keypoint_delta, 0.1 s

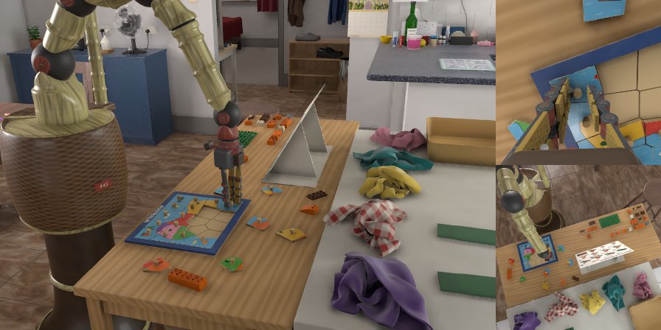R -73 691 1395, 0 100 0, -56 0 -83, 25. Base. Camera 725, -1 38 92, 100 3 0

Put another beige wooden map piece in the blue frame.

R503475498500499500500499500 B500500500
